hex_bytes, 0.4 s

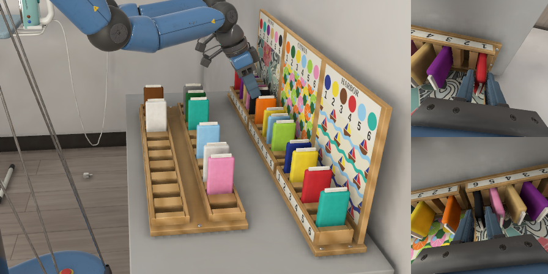R 144 463 1242, 42 91 7, -16 0 99, 26. L 123 473 1435, 41 91 7, -16 0 99, 26. Base. Camera 1412, 1 44 90, 100 -3 0

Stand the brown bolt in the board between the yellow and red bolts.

AA985E4997F67FA802A759427FE56D800800800A74800800800
